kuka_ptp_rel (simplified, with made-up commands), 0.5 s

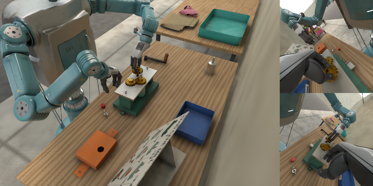R joints 57 33 -34 111 83 -94 -26, 438 -120 218, 0 0 -100, 9 100 0, 35, tips 15 22 124, 21 72 126, 4 72 125. L joints 83 48 -78 108 102 -63 -36, 436 118 177, 0 1 -100, 1 100 1, 18, tips 14 -32 124, 22 -63 126, 4 -66 124. Torso joints 308. Base. Camera 852 -625 797, -34 64 -69, 88 48 1

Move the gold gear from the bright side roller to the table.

R: PTP_REL {A1 0.67, A2 -1.64, A3 -1.11, A4 -0.45, A5 -0.99, A6 0.15, A7 0.83}
R: GRIP(35.1)
L: PTP_REL {A1 -1.95, A2 18.73, A3 1.10, A4 12.47, A5 5.67, A6 0.10, A7 -7.03}
L: GRIP(2.9)
